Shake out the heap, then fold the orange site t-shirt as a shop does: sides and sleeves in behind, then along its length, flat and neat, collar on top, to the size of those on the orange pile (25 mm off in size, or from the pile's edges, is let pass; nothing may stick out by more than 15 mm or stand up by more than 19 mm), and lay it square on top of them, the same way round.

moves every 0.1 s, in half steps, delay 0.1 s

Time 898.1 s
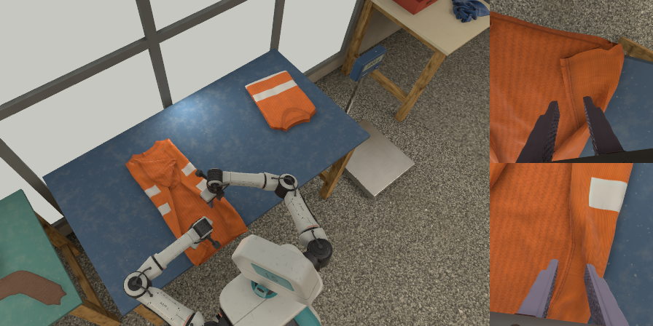C561 R478908428497600502572501570039e554857426 L460909387479596518447504415036e419846323

R497508489496518495500 L515512494498514508500
R499508490497516496500 L512508495498512508500
R500504496499510497500 L506504497
hold
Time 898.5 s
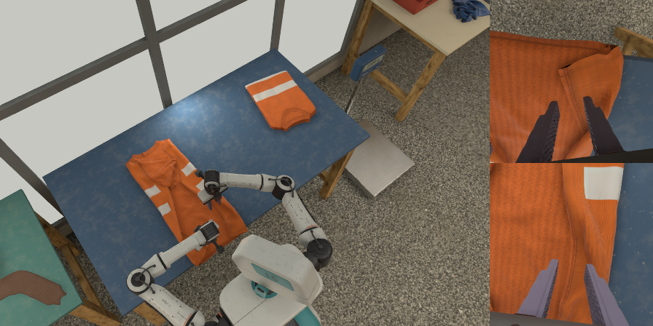C561 R478909427500600500579500561039e552857425 L462911386475595519440500420036e420846326

R500500500
hold
R500502500 L500502500
R500514500 L499508497
R502526501 L499518497
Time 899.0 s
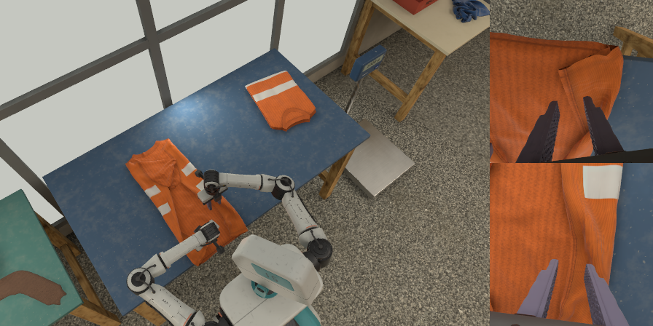C561 R478910427500600500579500561039e552858425 L462911385475595519440500420036e420847326

R502534501 L499522497
R502532501 L499522497
R502520501 L498514499
L498506499500502500500
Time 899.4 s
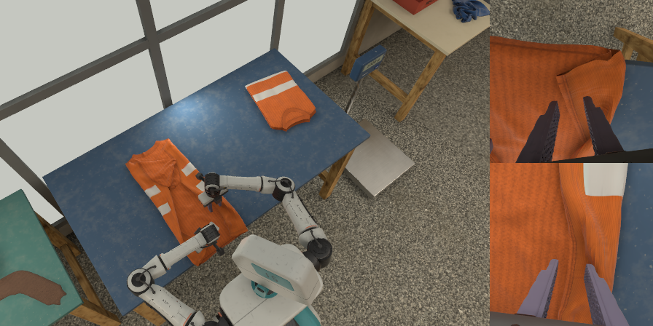C561 R478917427500600500579500561039e553861425 L462916385475595519440500420036e420849325

hold
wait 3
R499498502
hold
hold
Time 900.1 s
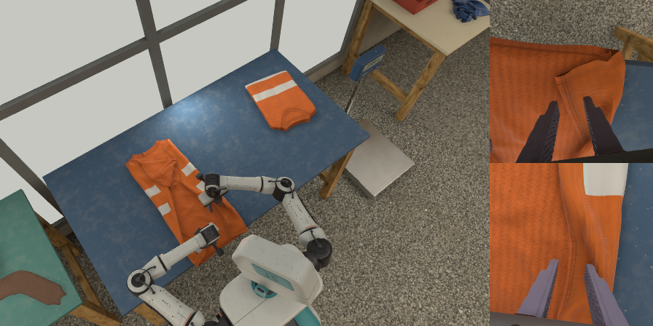C561 R478916427500600500579500561039e553860425 L462916385475595519439500421036e420849325

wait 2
R500502500
R500504500 L500504500
R500506500 L500506500
R500508500 L500508500
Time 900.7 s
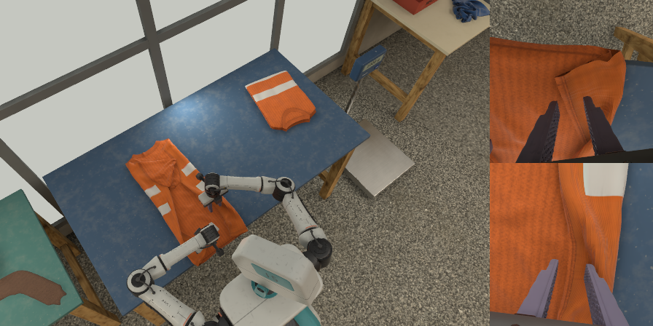C561 R478917427500600500579500561039e553861425 L462916385475595519439500421036e420849325

R500508500 L500506500
R500506500 L500506500
R500506500 L500508500
R500508500 L500508500
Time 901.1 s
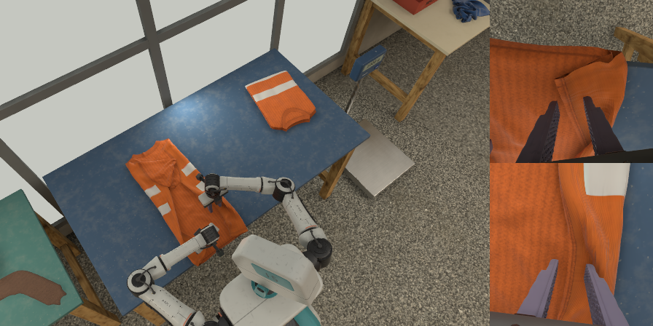C561 R478919427500600500579500561039e553862425 L462918385475595519439500421036e420850325

R500508500 L500506500
R500506500 L502506501
R500506500 L500506500
R500508500 L499506502
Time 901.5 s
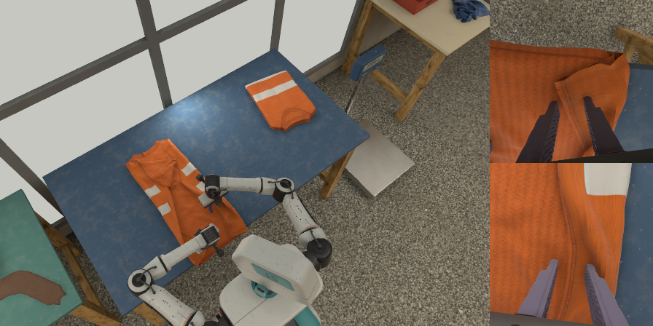C561 R478920427500600500579500561039e553862425 L462919385475595519439500421036e420851325

R500508500 L500508500
R500506500 L500508500
R500506500 L500506500
R500506500 L500506500
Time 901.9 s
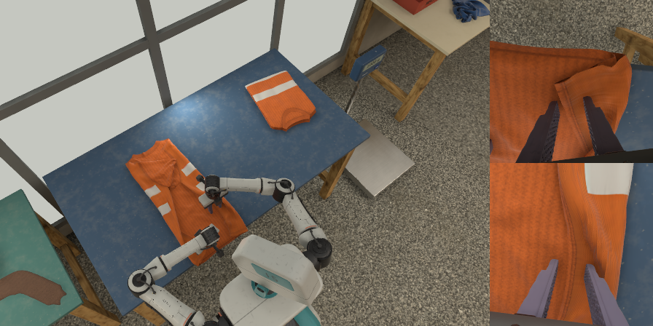C561 R478922427500600500579500561039e553863425 L462921385475595519439500421036e420852325

R500506500 L500506500
R500500500 L500500500
hold
hold
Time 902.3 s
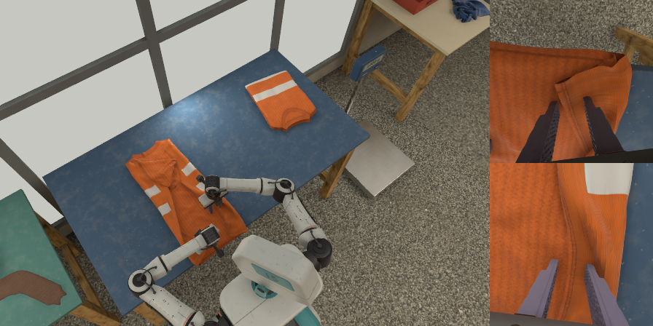C561 R478922427500600500579500561039e553863425 L462921385475595519439500421036e420851325

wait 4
R500502500500500500496 L500502500500500500496
hold
R500502500500500500496
hold
hold
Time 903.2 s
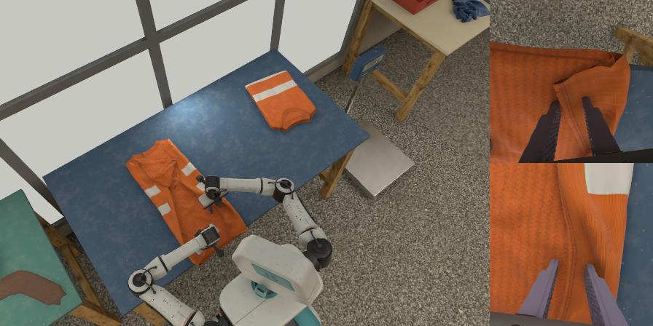C561 R478922427500600500579500561035e553863425 L462921385475595519439500421032e420852325

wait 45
R500500500500500500495 L499500502500500500496
L498500499
R501502503499500502490 L498502499501500498492
R503502504 L497502498
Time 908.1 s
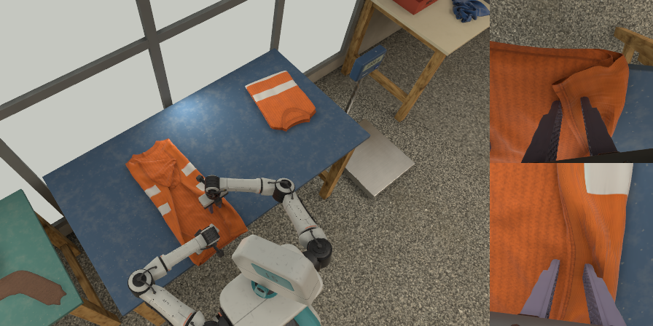C561 R478922427500600500579500561025e553863425 L462921385475595519439500421024e420852325

R503500502500500500497 L497500496500500500496
R505502503 L497502496
R504502505500500500495 L497502496500498500496
R504502505 L497502496
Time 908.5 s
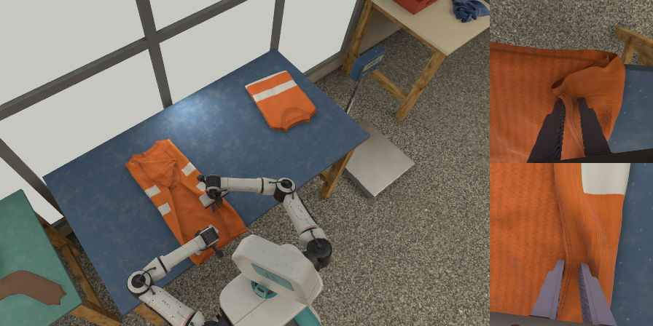C561 R479922428500600500579500561017e554863425 L461921384475595519440500420016e419852324

R503502504498500499496 L497502496500500500496
R503502502 L497502496
R503500502500500500493 L497502498500500500487
R504502505500500500493 L497500498
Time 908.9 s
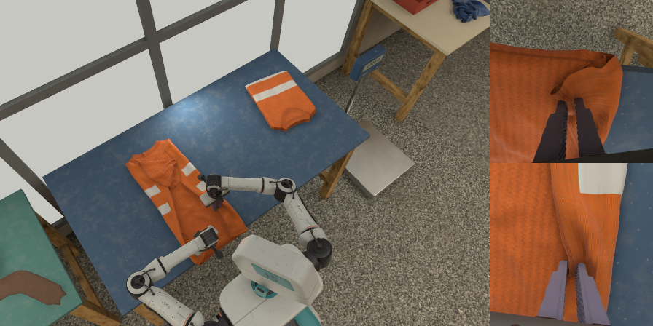C561 R480921428500600500579500561004e555863425 L461921383475595519440500420003e419852324

R504502505 L497500496
R504502505 L496502495
R507502504 L494502494
R507502504 L494502494
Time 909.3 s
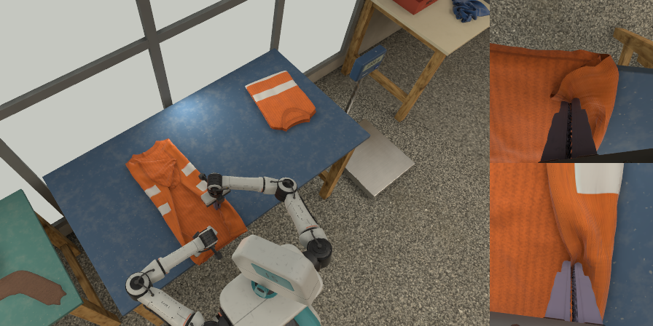C561 R481922429500600500579500561004e556863426 L460921382475595519440500420003e418851322

hold
hold
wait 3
R499496502 L500496500
R498492499 L502490501
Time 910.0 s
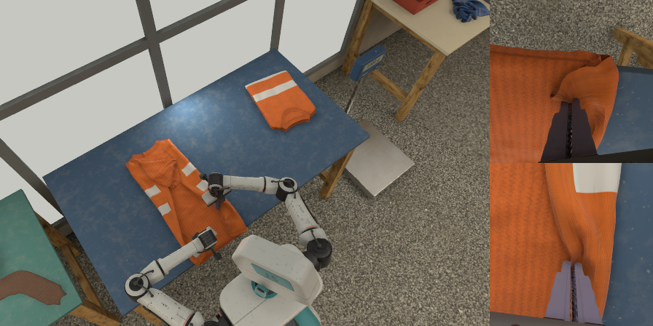C561 R482921430500600500579500561004e556863426 L459921382475595519440500420003e418851322

R495486497 L504486500
R494484494500500500495 L508484498
R492486493 L511482497
R492488493 L511484497
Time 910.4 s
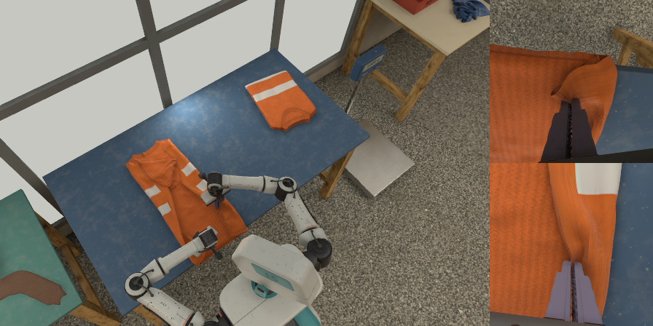C561 R480918429500600500579500561003e555861426 L461917381475595519440500420003e418850323

L508490498
hold
hold
hold
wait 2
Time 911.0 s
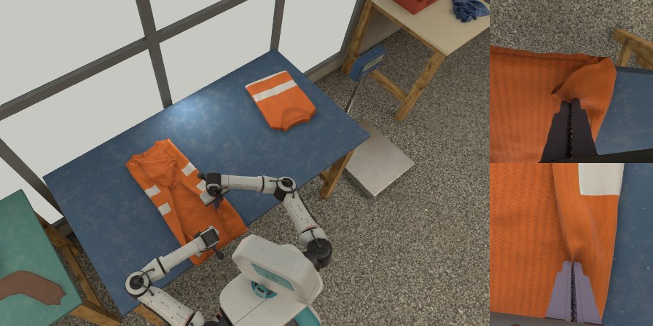C561 R480917428500600500579500561002e554861426 L462916381475595519440500420003e419849323

hold
R498500499
hold
R500500500
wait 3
R497502496 L503500499500504500500
R496502495 L505498498500508500500
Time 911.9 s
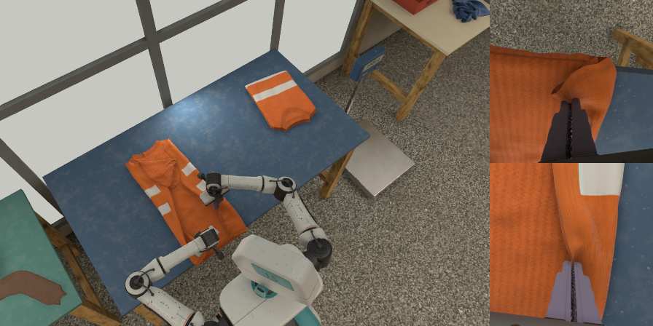C561 R480917428500600500579500561002e554861425 L462916381475595519440500420003e419849323

R494500494 L509498496500508500500
R494500494 L512498495500510500500
R492500493 L512498495500512500500
R492500493 L512498495500512500500
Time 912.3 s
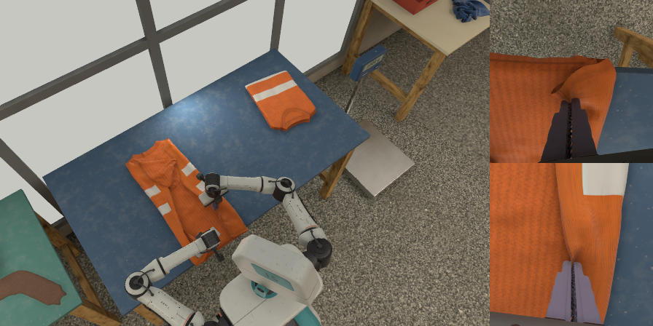C561 R478918427500600500579500561002e552861425 L464916380477595521434500425003e418849323

R492500493 L512496495500512500500
R492502493 L514496496500512500500
R492502493 L514498496498512499500
R492500493 L512498495498512499500
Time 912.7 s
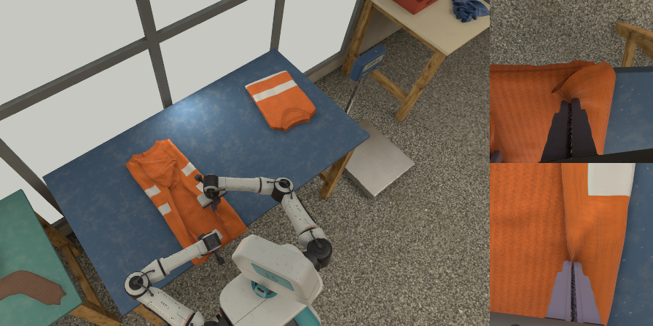C561 R477918425500600500579500561002e551861424 L467915379479595523427500431003e418848323

R494500494 L509498496500510500500
R496500495 L508498498500506500500
L505500498500504500500
hold
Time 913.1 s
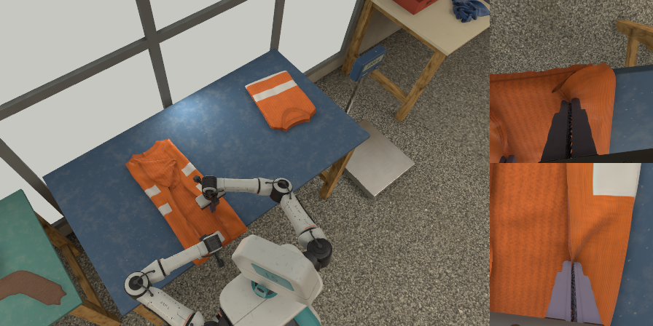C561 R475918424500600500579500561002e550861424 L469914379480595523423500436003e418848323

hold
hold
R497500498 L501502503
R494502494 L504504505
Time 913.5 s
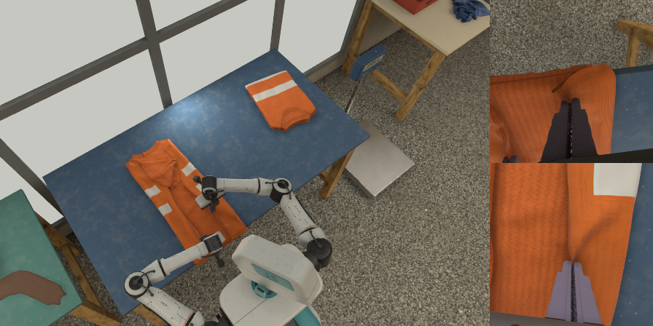C561 R475918424500600500579500561002e550861424 L469915379480595524423500436003e418848323

R491502492 L508506507500502500500
R491502492 L508506507500504500500
R491502491 L508506507
R491502491 L509506505500502500500
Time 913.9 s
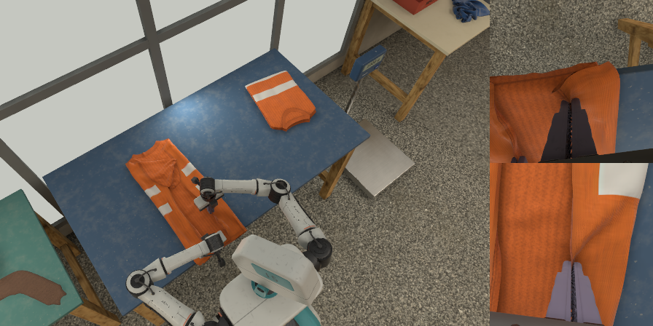C561 R473918422500600500579500561002e548861423 L471916380481595524422500438003e420849325

R491502492 L509506505500502500500
R492502493 L506504506
L503502504
hold
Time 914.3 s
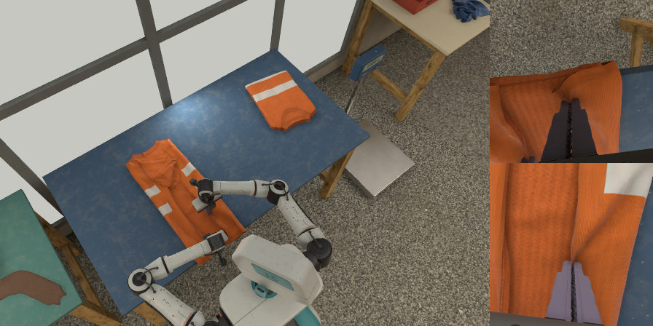C561 R472919421500600500579500561002e546861422 L472917381481595524421500438003e421849326

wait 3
R498502499 L502504501
R496506500 L501508503
R494508499 L501510503
R496506500 L501508503
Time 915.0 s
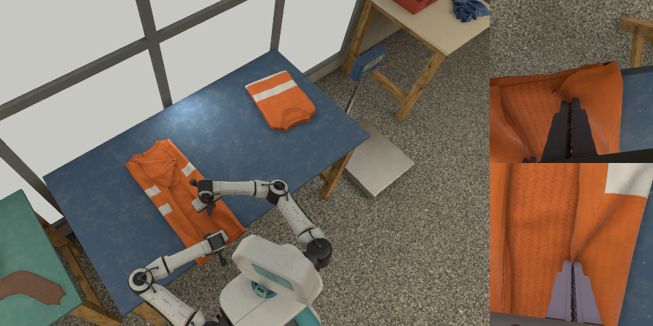C561 R471920421500600500579500561002e546862422 L472918381481595524421500438003e421850326

R497504498 L501506503
R498504499502500501512 L500506500500502500512
L500504500
R499500502500500500500
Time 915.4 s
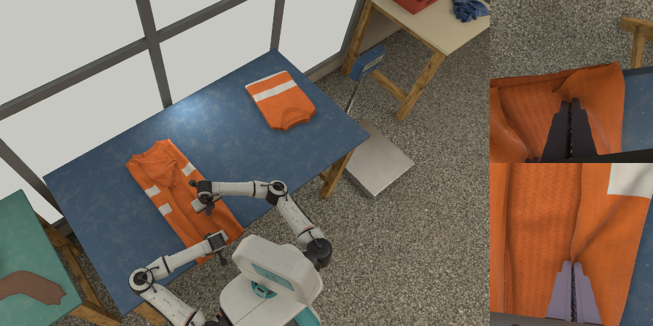C561 R471921421500600500579500561002e545862421 L472920382481595524421500439003e421851326

hold
hold
hold
R500500500500500500510 L500500500500500500510
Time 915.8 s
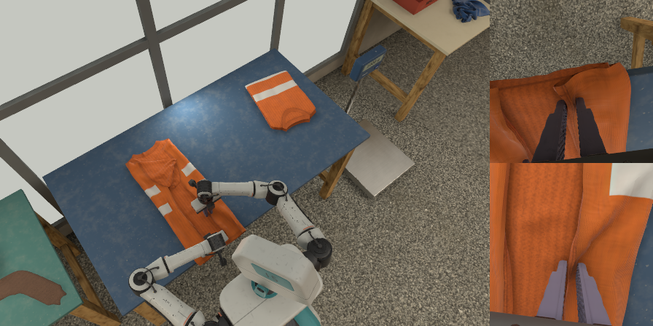C561 R471921421500600500579500561014e545862421 L472920382481595524421500439015e421851326

R499500497 L502500501
R496500495500500500509 L504500505500500500508
R492500493 L506500506
R491500495 L508500507
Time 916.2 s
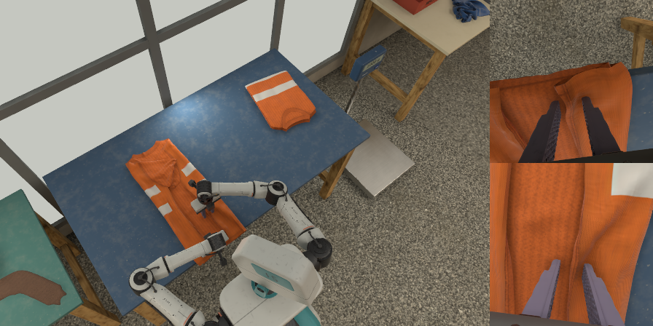C561 R470921420500600500579500561033e544862421 L473920382481595524421500439032e422851327

R491500495500500500497 L508500507
R492500493 L508500507
R494500494500500500509 L507500504
R497500498 L505500503
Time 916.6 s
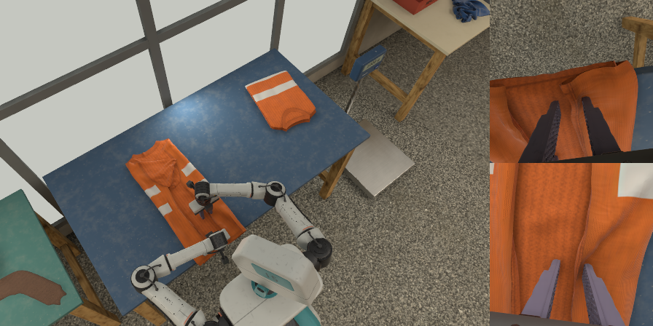C561 R468921419500600500579500561031e543862420 L474920384481595524421500439032e423851329

R498500499
hold
hold
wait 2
R500492500 L500492500
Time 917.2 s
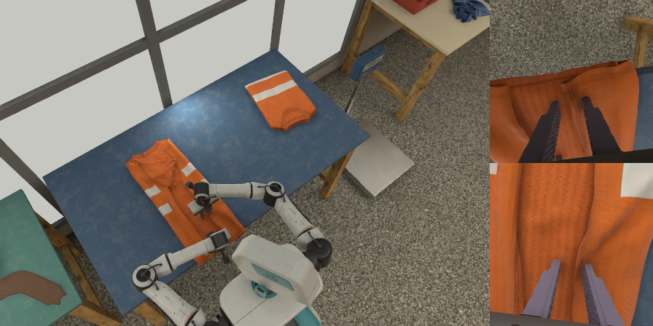C561 R468921419500600500579500561032e542862420 L475920384481595524421500439032e423851330

R500484500 L500482500
R500480500 L500478500
R500480500 L500478500
R500478500 L500476500
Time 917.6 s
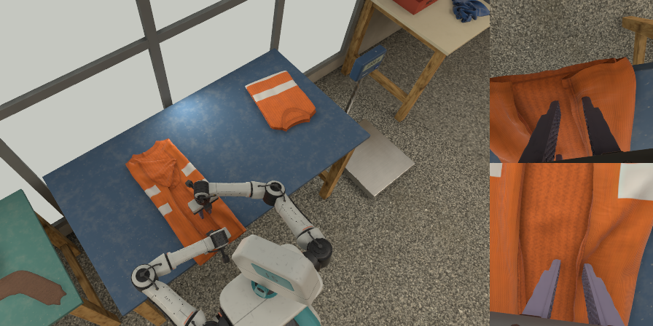C561 R468917419500600500579500561032e542860420 L475915384481595524421500439032e423849329

R500476500 L500476500
R500478500 L500478500
R500480500 L500482500
R500482500501494503500 L500486500501498498500
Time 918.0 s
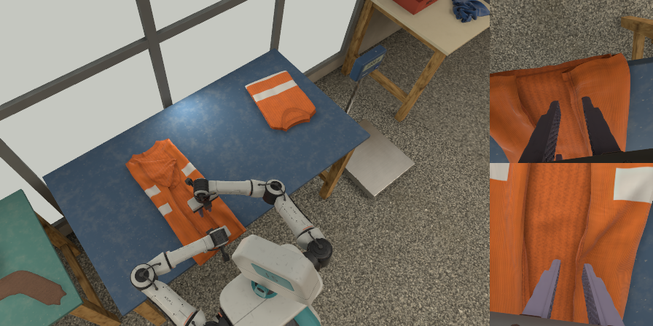C561 R468912419500600500579500561032e542857420 L475910384481595524421500439032e423846329

R500484500502488505503 L500488500500498496503
R502486501501482507500 L501490498502500492500
R502486501500478509500 L501492498503500490500
R503486502501474510500 L499494497501500489500
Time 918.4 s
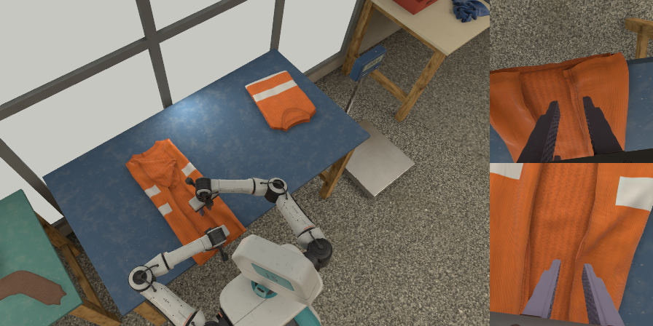C561 R468908419495600500570504571035e545856422 L475908384486596526421505438035e421846327

R508486502503474511500e531510515 L499494497501500489500
R512486502500474512500 L498494495501498489500
R516486504500472512503 L497492494501498489503
R519484504502470513500 L496490491502500488500
